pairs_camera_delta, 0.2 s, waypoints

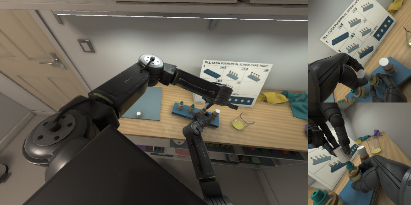R 311 71 662, 14 -42 90, 99 12 -10, 29, tips 13 18 104, 19 60 105, 5 59 105, -8 35 47, -18 35 43. L 310 13 597, 0 61 79, -40 73 -56, 19, tips 14 -21 105, 19 -52 106, 6 -52 105, -9 -36 47, -18 -35 43. Base. Head 36 52. Camera 1475, 0 -61 -79

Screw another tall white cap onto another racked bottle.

R: position x=+0 y=+0 z=+0 grip=-14 thumb thumb_x=+3 thumb_y=+29 thumb_z=-10 index index_x=-2 index_y=-16 index_z=-4 middle middle_x=+0 middle_y=-15 middle_z=-5 ring ring_x=+0 ring_y=-1 ring_z=+0 little little_x=+1 little_y=-1 little_z=+1 | L: position x=-1 y=+0 z=+0 grip=-15 thumb thumb_x=+3 thumb_y=-30 thumb_z=-12 index index_x=-2 index_y=+18 index_z=-7 middle middle_x=-1 middle_y=+12 middle_z=-5 ring ring_x=+0 ring_y=+0 ring_z=+0 little little_x=+0 little_y=+0 little_z=+0 | base forward=+0 left=-1 turn_left=+0.0
